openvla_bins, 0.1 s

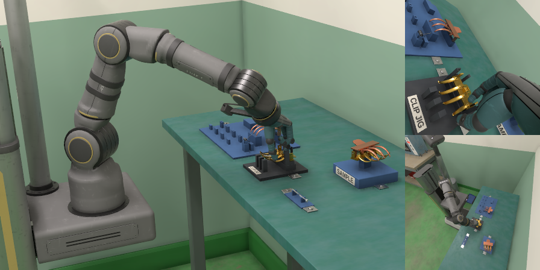R 178 41 1547, 10 93 35, 70 -32 64, 15, tips 13 20 105, 13 59 106, 6 37 62. Base. Camera 1399, -5 -95 -32

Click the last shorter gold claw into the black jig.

128 125 127 128 126 127 49 128 128 128 128 128 128 128 128 128 128 128 128
